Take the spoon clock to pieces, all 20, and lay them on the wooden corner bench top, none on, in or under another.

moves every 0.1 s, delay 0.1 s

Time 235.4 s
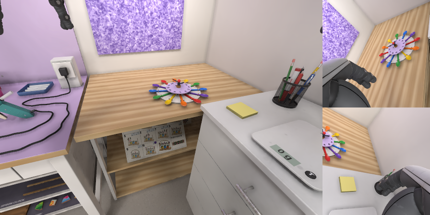C534 R560505299500600500541500591096t515488623i521606624m504606625e593502240 L441505323500600500459500409096t515512623i521394624m504394625e388514292 E524534

hold
B503501503
B511505511
B521511521
B532516531
B541520539
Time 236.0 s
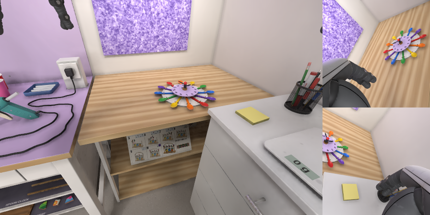C534 R560505299500600500541500591096t515488623i521606624m504606625e594503237 L441505323500600500459500409096t515512623i521394624m504394625e389514291 E524534

B547524546
B552527551
B555529555
B557530556
B556529555
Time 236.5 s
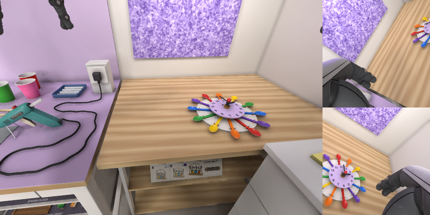C534 R560505299500600500541500591096t515488623i521606624m504606625e594502234 L441505323500600500459500409096t515512623i521394624m504394625e390514290 E524534

B553527552
B547525548
B541521541
B533517533
B524512524
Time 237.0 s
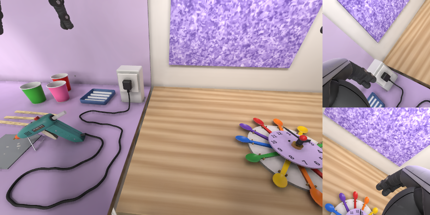C534 R560505299500600500541500591096t515488623i521606624m504606625e594502236 L441505323500600500459500409096t515512623i521394624m504394625e390514291 E524534

B514506513
hold
hold
hold
hold
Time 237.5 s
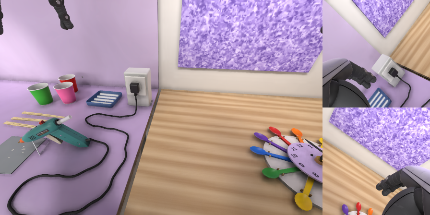C534 R560505299500600500541500591096t515488623i521606624m504606625e593502241 L441505323500600500459500409096t515512623i521394624m504394625e388514292 E524534

hold
hold
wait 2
R500499500 L500499500
R500496499e499495498 L500496499e500496499
R499490498e498490495 L499491498e499491498
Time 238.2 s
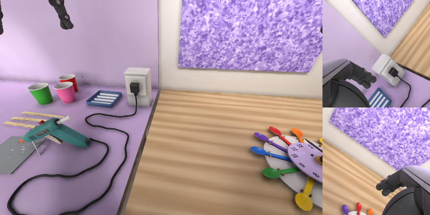C534 R560505299500600500542500591096t515488623i521606624m504606625e593502240 L441505323500600500459500409096t515512623i521394624m504394625e388514292 E524534

R499484498e497484493 L499485498e499486497
R499481498e496480492 L499481498501500500500e500482496
R499478499501500500500e494477491 L500477499e502479497
R499474499e492476492 L500473499e505477499
R500475499e492477493 L500475499e504479499
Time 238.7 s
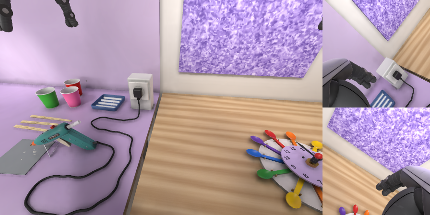C534 R562503303500600501541499591096t515488623i521606624m504606625e593502241 L443503327500600501459501409096t515512623i521394624m504394625e390514295 E524534

R500480500e494480494 L500481499e501482498
R500482501e495480494 L500482500e501483498
R500481500e495480494 L500481501e501482498
R500481499e496480494 L499481500e500482498
R500479500e495477493 L500479500e501480497
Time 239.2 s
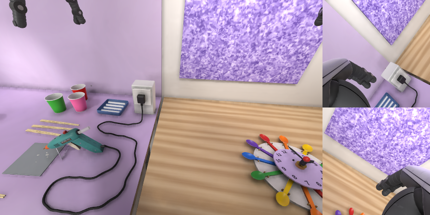C534 R564503308500600501541499591096t515488623i521606624m504606625e592502243 L445503332500600501459501409096t515512623i521394624m504394625e394514299 E524534

R500479501e494477493 L500479500e501479497
R500478500e494478494 L500478500e502479497
R501480500e494479495 L500479500e501481498
R500481500e495479495 L500481500e501482498
R500481500e495479495 L500481500e501482498
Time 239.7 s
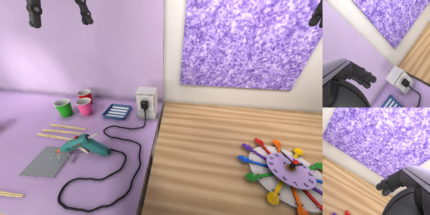C534 R567503313500600501542499591096t515488623i521606624m504606625e591501245 L447503337500600501459501409096t515512623i521394624m504394625e397515303 E524534

R500479500e494478495 L500480501e502480498
R501480501e495479496 L501480500e502481498
R501481501e495479496 L501480500e501480498
R500479501e494477495 L500478501e502479497
R500479500e493477495 L500478501e502479498
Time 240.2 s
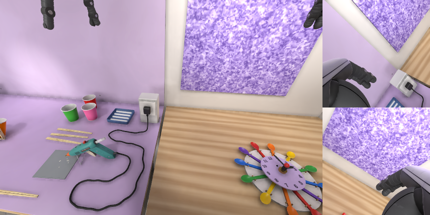C534 R569504318500600501542499591096t515488623i521606624m504606625e591502247 L450504342500600501459501409096t515512623i521394624m504394625e400516306 E524534

R500480500e494479496 L500481501e502481498
R500483501e495481497 L500483501e501483498
R500484501e496482497 L500484501e501483498
R500483501e495481497 L500482500e501483498
R501482501500500500500e495481497 L501483500e502483499
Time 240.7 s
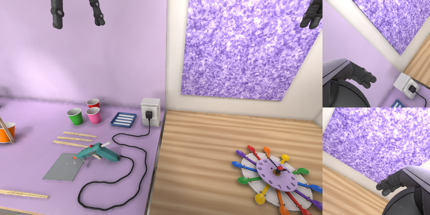C534 R571504322500600501542499591096t515488623i521606624m504606625e589501249 L451505346500600501459501409096t515512623i521394624m504394625e403516309 E524534

R501483501e496481498 L501484501e501483499
R501487501e499482497 L501487502499500500500e499484498
R500491501e500486497 L500490501e498487498
R500496501499500500500 L500495501
hold
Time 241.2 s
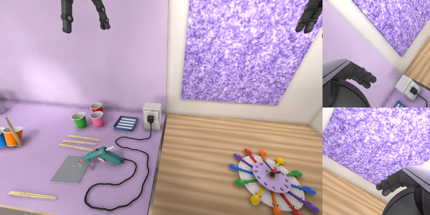C534 R572507326500600500542500591096t515488623i521606624m504606625e589501250 L453507350500600500459500409096t515512623i521394624m504394625e405517311 E524534

R500500501
hold
L500499499
hold
E496502
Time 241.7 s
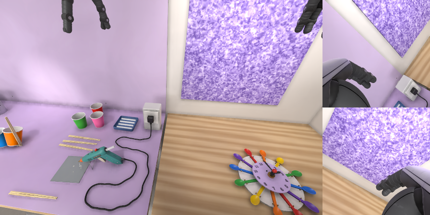C534 R572507326500600500541500591096t515488623i521606624m504606625e589501251 L453507350500600500459500409096t515512623i521394624m504394625e405517311 E524534

L500500500 E476513
E445529
E414545
E398553
E401551
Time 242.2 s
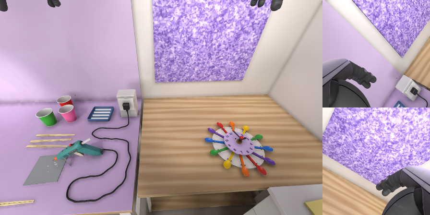C542 R546504342500600500518500598096t515488623i521606624m504606625e580498274 L424504336500600500482500402096t515512623i521394624m504394625e387514286 E510541

E425539
hold
hold
hold
hold
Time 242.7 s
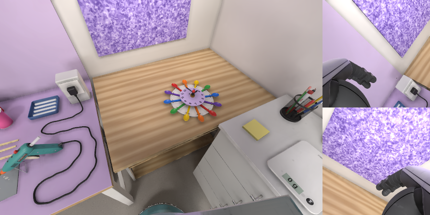C551 R507500354500600500486500599096t515488623i521606624m504606625e562494299 L394500310500600500514500401096t515512623i521394624m504394625e374510251 E491551

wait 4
R498501500500499502500
R493504499499498504500
R487506499497497507500
R481508498495496510500e500505504
R476510496493495513500e502506504
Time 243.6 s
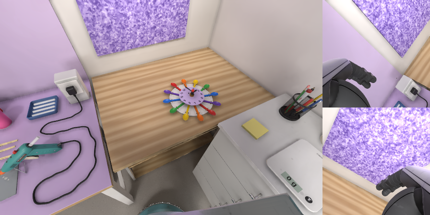C551 R504502353494600498483501599096t515488623i521606624m504606625e562496300 L394500309500600500515500401096t515512623i521394624m504394625e374510250 E491551

R472511493491495516500e502509506
R467510491489495520500e501512508
R463508489486495523500e500515509
R461504486483495526500e502518509
R461499483479495529500e503519509
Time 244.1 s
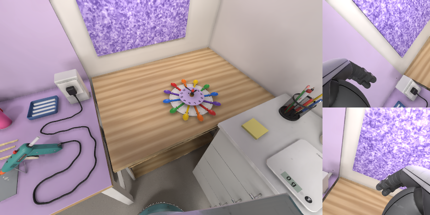C551 R487507349465591479472511595096t515488623i521606624m504606625e562501304 L394501309500600500515500401096t515512623i521394624m504394625e374511250 E491551

R462493482475497532500e503521510
R465486483471498534500e504524510
R470478485467500536500e504525511
R478470491462501537500e505529510
R487465500456502537500e504529508
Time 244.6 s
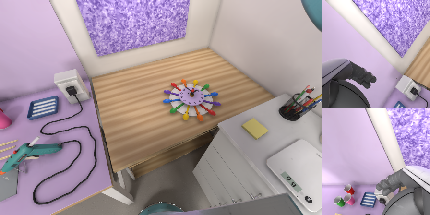C551 R466500339427540445455532583096t515488623i521606624m504606625e563512309 L394501309500600500515500401096t515512623i521394624m504394625e374511250 E491551

R496463512451503537500e504532508
R506464524448503537500e505533507
R513467530451504536500e506532505
R514473527460505532500e503530504
R511479519470507528500e503525502
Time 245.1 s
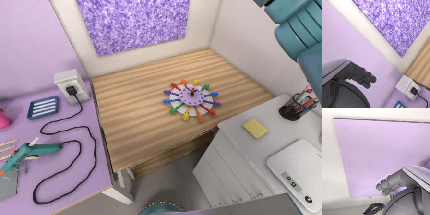C551 R465477347430442458429551548096t515488623i521606624m504606625e565528313 L394501309500600500515500401096t515512623i521394624m504394625e374511250 E491551

R511486515474509524500e503521501
R512495516473510520500e504520500
R514505518471510517500e503521500
R513517519470510513500e502520500
R511529518469510509500e502521499
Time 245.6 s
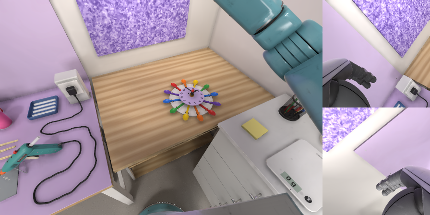C551 R473471358461408508416539537096t515488623i521606624m504606625e567539313 L394501309500600500515500401096t515512623i521394624m504394625e374511250 E491551

R511537515468510505500e502520498
R509546510467509501500e502519498
R507555504467508497500e503519497
R507565499466506494500e504521496
R507578495460504493500e502523495
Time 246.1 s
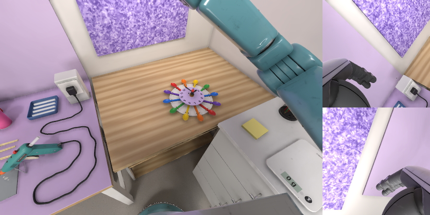C551 R478493367473427563418552525096t515488623i521606624m504606625e569550312 L394501309500600500515500401096t515512623i521394624m504394625e374511250 E491551

R508595490453503493500e501527494
R510606480448502493500e502531491
R518609475446502492500e506531489
R531600478447505492500e513524488
R542588486450509493500e520516489
